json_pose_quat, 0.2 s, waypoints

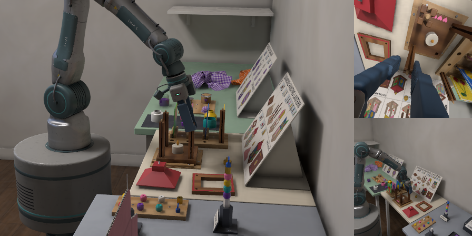R 213 -434 131, 20 -24 -95, 78 62 0, 30. Base. Camera -904 -1454 637, 68 66 -30, 70 -71 1
{"arm": {"position": [0.213, -0.434, 0.131], "rotation": [0.144, 0.429, 0.889, -0.068], "gripper": 0.030}, "base": [0.000, 0.000, 0.000]}

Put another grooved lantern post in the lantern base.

{"arm": {"position": [0.217, -0.422, 0.162], "rotation": [0.142, 0.429, 0.889, -0.070]}}
